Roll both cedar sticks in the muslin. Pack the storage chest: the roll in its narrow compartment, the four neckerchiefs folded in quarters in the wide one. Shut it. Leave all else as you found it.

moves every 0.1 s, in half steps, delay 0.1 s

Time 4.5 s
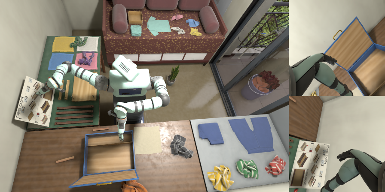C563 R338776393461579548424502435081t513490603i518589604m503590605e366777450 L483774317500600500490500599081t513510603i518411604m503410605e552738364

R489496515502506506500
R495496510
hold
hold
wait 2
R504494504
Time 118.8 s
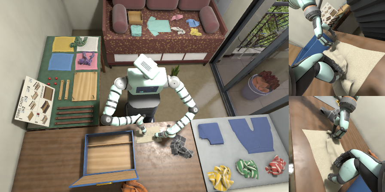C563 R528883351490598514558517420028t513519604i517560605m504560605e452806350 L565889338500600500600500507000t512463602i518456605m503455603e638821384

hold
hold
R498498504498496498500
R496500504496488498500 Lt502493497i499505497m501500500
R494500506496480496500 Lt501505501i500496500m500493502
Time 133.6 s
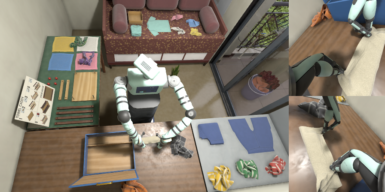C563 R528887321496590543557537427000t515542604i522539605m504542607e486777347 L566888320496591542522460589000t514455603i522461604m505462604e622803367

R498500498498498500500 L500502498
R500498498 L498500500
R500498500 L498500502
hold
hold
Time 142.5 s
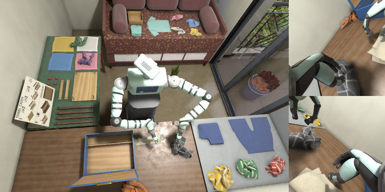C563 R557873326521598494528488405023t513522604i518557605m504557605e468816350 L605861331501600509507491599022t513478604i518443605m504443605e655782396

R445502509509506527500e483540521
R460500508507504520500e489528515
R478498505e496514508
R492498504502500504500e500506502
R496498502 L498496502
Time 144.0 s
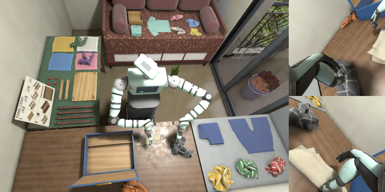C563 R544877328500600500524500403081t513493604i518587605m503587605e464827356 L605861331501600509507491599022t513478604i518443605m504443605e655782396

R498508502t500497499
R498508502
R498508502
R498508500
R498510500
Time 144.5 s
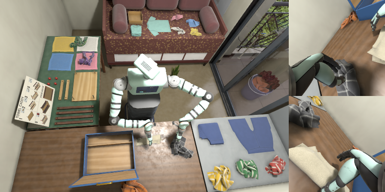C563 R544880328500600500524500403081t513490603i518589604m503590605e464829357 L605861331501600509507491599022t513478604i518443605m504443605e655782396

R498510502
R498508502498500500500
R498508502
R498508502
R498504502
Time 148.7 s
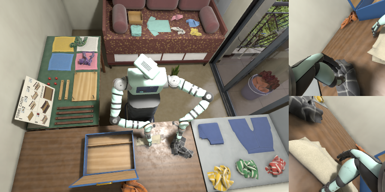C563 R545890327500600500524500403081t513490603i518589604m503590605e465833359 L605861331501600509507491599022t513478604i518443605m504443605e655782396

R496512502
R498506500
R500504500
hold
R498498502
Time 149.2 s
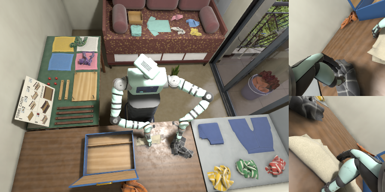C563 R544893327500600500524500403081t513490603i518589604m503590605e466833359 L605861331501600509507491599022t513478604i518443605m504443605e655782396

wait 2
Rt500507502i500495502m500498500
Rt500511502i500490502m500495500
Rm500495500
Rt500506500i500495500m500495500
Rt500504500i500497499m500495500
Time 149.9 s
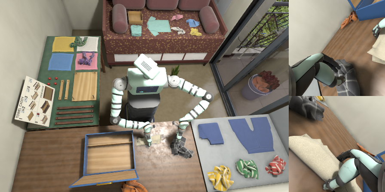C563 R544893327500600500524500403070t513499605i518579606m503585605e466833359 L605861331501600509507491599022t513478604i518443605m504443605e655782396

Rt500504500i500497500m500495500
Rt500505500i500496500m500495500
Rt500505500i500495500m500495500
Rt500504500m500495500
Rt500504500i500496500m500495500
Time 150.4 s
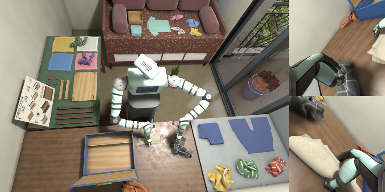C563 R544893327500600500524500403058t513505605i518574605m504577605e466833359 L605861331501600509507491599022t513478604i518443605m504443605e655782396

Rt500504500i500495500m500495500
Rt500504500i500495500m500495500
Rt500504500i500495500m500495500
Rt500504500i500495500m500495500
Rt500504500i500495500m500495500
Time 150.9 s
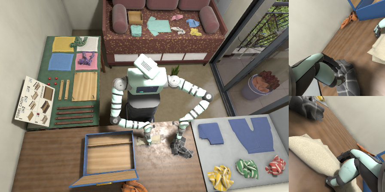C563 R544893327500600500524500403046t513510605i518567605m504570605e466833359 L605861331501600509507491599022t513478604i518443605m504443605e655782396

Rt500504500i500495500m500495500
Rt500504500i500495500m500495500
Rt500504500i500494500m500495500
Ri500494500m500495500
Rt500500499i500496500m500495500
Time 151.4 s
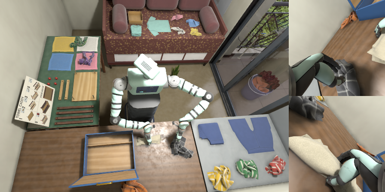C563 R544893327500600500524500403040t512511605i518563606m504563606e466833359 L605861331501600509507491599022t513478604i518443605m504443605e655782396

Ri499498500m500494500
Ri499499499m500494499
Rt500502500m500494499
Rm500493499
Rm500498499
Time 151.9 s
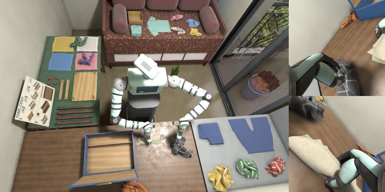C563 R544893327500600500524500403041t513508604i517562605m504560606e466833359 L605861331501600509507491599022t513478604i518443605m504443605e655782396

Rt500511500i500495500m500497499
Rt501519498i500490498m500494497
Rt501524496i500487497m500491497
Rt501524496i500486497
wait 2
Ri500486496
Rt501524496m500490497
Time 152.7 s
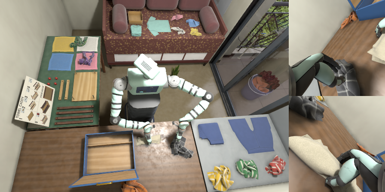C563 R544893327500600500524500403039t513509604i518561606m503560606e466833359 L605861331501600509507491599022t513478604i518443605m504443605e655782396

hold
hold
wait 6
R498484502
R498468502
R498452502
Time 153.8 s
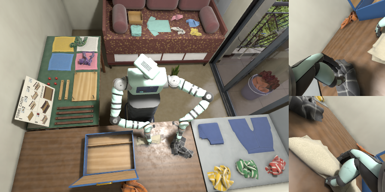C563 R544891327500600500524500403039t513509604i518561605m503560606e465833359 L605861330501600509507491599022t513478604i518443605m504443605e655782396

R496440502
R494436504502502500500e493472484
R494436504e495470484
R494438502e495472486
R492438504502502500500
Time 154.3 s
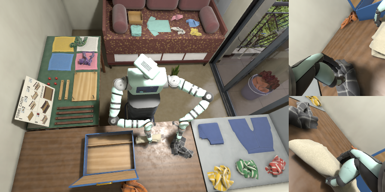C563 R543875327500600500523500403039t513509604i518561605m503560606e463827356 L605861330501600509507491599022t513478604i518443605m504443605e655782396

R484444505
R476450503
R464462504502502500500
R454472505
R444480505502502502500
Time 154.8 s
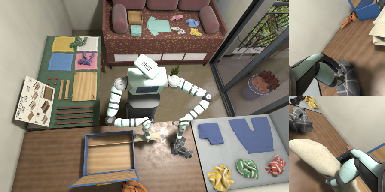C563 R537863328500600502521501402039t513509604i518561605m503560606e458821354 L605861330501600509507491599022t513478604i518443605m504443605e655782396

R440484505
R440484505502504500500
R440484505
R440488505
R438492503502502502500
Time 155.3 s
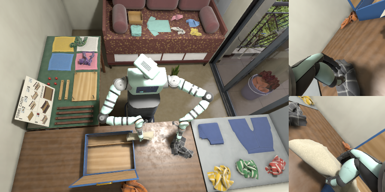C563 R521859329500600503519503402039t513509604i518561605m503560606e443817357 L605861330501600509507491599022t513478604i518443605m504443605e655782396

R438494501
R438496503
R438496503500502500500
R440498503
R440498501
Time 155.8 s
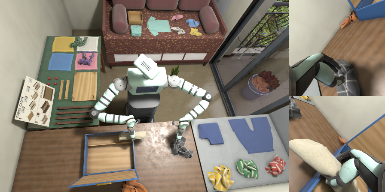C563 R502858329500600503518503402039t513509604i518561605m503560606e424812367 L605861331501600509507491599022t513478604i518443605m504443605e655782396

R438498501502502500500
R438500501e456470536
R438498503
R440498503500502502500
R440498501
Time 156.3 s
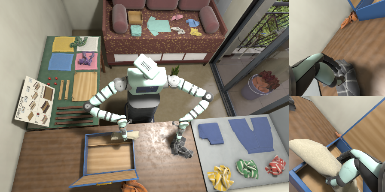C563 R485859329499600504517504401039t513509604i518561605m503560606e412804378 L605861330501600509507491599022t513478604i518443605m504443605e655782396

R440498501502502500500
R438498501
R438502503
R440506503
R442510501500502500500
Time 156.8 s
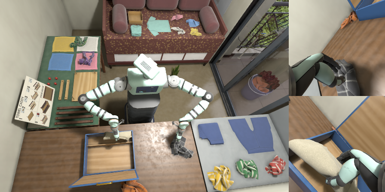C563 R469860329500600505516505401039t513509604i518561605m503560606e405797387 L605861330501600509507491599022t513478604i518443605m504443605e655782396

R446514501
R456516502
R466514502
R476508501
R484504501
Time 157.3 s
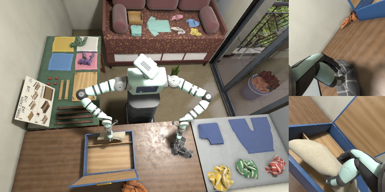C563 R456864329500600505515505401039t513509604i518561605m503560606e401792396 L605861330501600509507491599022t513478604i518443605m504443605e655782396

hold
R498498502
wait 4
R502496502
hold
hold
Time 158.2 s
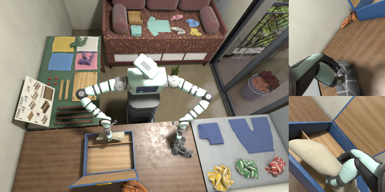C563 R456865329500600505515505401039t513509604i518561605m503560606e400791396 L605861330501600509507491599022t513478604i518443605m504443605e655782396

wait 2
R502498502
R502502500
R500506498
R500508498
R502508498
R502506498
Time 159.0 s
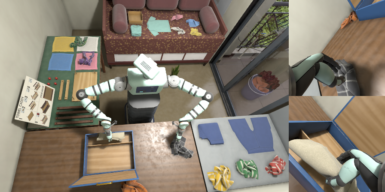C563 R456867328500600505515505401039t513509604i518561605m503560606e401793395 L605861330501600509507491599022t513478604i518443605m504443605e655782396

R500506500
R500508502
R502508502
R502508502
R500508502
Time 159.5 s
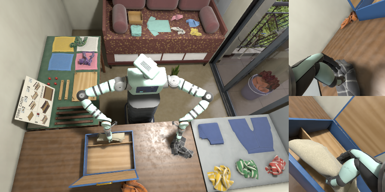C563 R456870328500600505515505401039t513509604i518561605m503560606e401796395 L605861331501600509507491599022t513478604i518443605m504443605e655782396

R500508502
R500506500
R500506500
R502508502
R502508504
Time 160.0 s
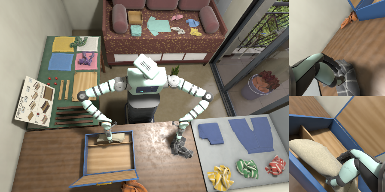C563 R456873327500600505515505401039t513509604i518561605m503560606e401798394 L605861330501600509507491599022t513478604i518443605m504443605e655782396

R500508504
R500508502
R500506502
R500506504
R500508504
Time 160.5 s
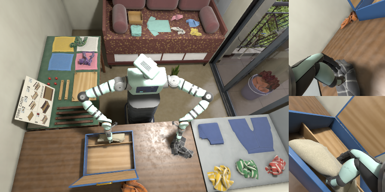C563 R456876328500600505515505401039t513509604i518561605m503560606e402800394 L605861330501600509507491599022t513478604i518443605m504443605e655782396

R500508504500502500500
R500508504
R500508504
R502508504
R502506504
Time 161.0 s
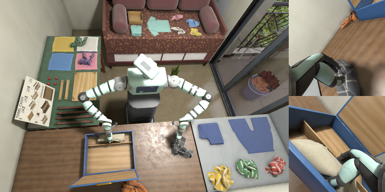C563 R456879328500600505514505401039t513509604i518561605m503560606e402802394 L605861330501600509507491599022t513478604i518443605m504443605e655782396

R500506502500502500500
R500508502
R500508504
R500508504
R500508504
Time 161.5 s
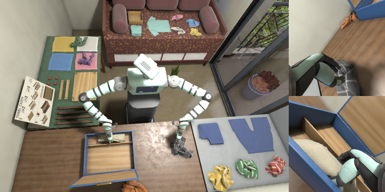C563 R456882328500600505513505401039t513509604i518561605m503560606e402805394 L605861330501600509507491599022t513478604i518443605m504443605e655782396

R500508504
R500494502
R500492504
hold
hold
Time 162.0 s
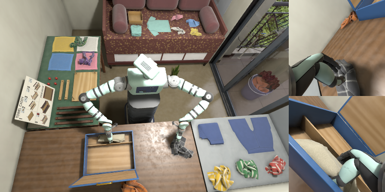C563 R456883328500600505513505401039t513509604i518561605m503560606e402805394 L605861330501600509507491599022t513478604i518443605m504443605e655782396

R502496502
hold
hold
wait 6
R500498500500500502500
R500500498
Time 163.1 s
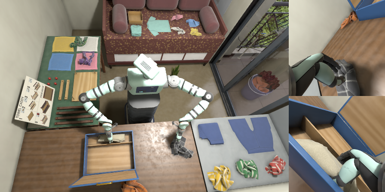C563 R456883328500600505513505401039t513509604i518561605m503560606e402805394 L605861330501600509507491599022t513478604i518443605m504443605e655782396

R502500498
R500500500502498500500
R500502502
R500502502
R500502502
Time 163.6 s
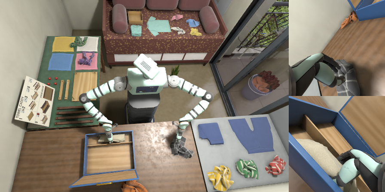C563 R456884328499600506514506401039t513509604i518561605m503560606e403806393 L605861331501600509507491599022t513478604i518443605m504443605e655782396

hold
R500500500
hold
hold
R500498502500500500500
hold
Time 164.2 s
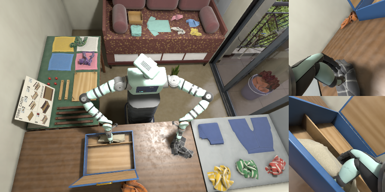C563 R456884328499600506514506401039t513509604i518561605m503560606e403807393 L605861331501600509507491599022t513478604i518443605m504443605e655782396

hold
hold
R500496502500500500500
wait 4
Rt501521497i499489498m501493498
Rt500512499i499498499m500501499
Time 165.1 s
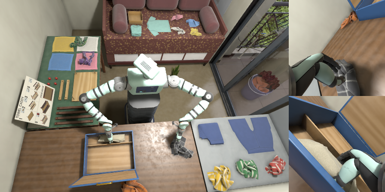C563 R456884328499600506514506401039t513509604i518561605m503560606e403806394 L605861330501600509507491599022t513478604i518443605m504443605e655782396

Rt500503500i500506500m500507499
Rt500501500i500508500m500509499
Rt500499500i500508500m500509499
Ri500504500m500510500
Ri500501500m500512500
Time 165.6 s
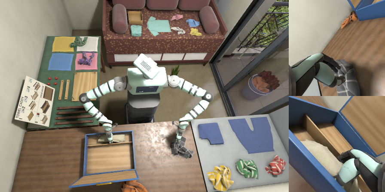C563 R456884329499600506514506401044t513510605i518569605m503562605e403806394 L605861331501600509507491599022t513478604i518443605m504443605e655782396

Rm500513500
Rm500515500
Rm500516500
Rm500517500
Rt500497499m501518500
Rt500499499i500497500m500516500
Rm500517500
R502494496500500500500m500518500
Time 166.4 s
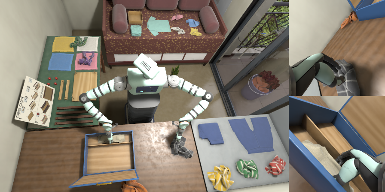C563 R456884329499600506514506401039t513514604i518568605m504563604e403806394 L605861331501600509507491599022t513478604i518443605m504443605e655782396

R502490494t499495500
R502484492m500519500
R503480490t499494500
R503480490m500516500
R503482490t500498500
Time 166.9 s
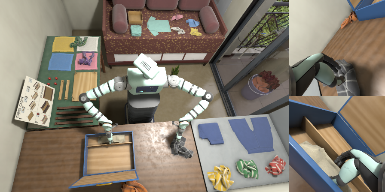C563 R456882328499600506513507401045t512511604i518567605m504569605e403805393 L605861331501600509507491599022t513478604i518443605m504443605e655782396

R502484492m500512500
R500484494t501502500m500507500
R500482496t501503500m500505501
R502480498m500502501
R502480500m500496501
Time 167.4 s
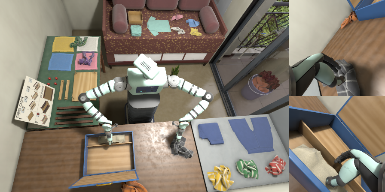C563 R456878326499600506514506401050t513511604i518567605m504579606e403803392 L605861330501600509507491599022t513478604i518443605m504443605e655782396

R500482500m500490500
R500486500m500490499
R500490502m500492499
R500492502
hold
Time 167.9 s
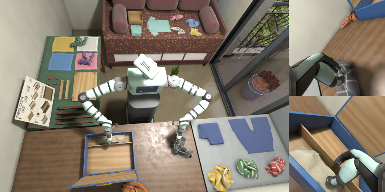C563 R456874326499600506514507401043t513512604i518567605m504568605e402800393 L605861331501600509507491599022t513478604i518443605m504443605e655782396

hold
R502482500
R504466500
R508450500
R514440501
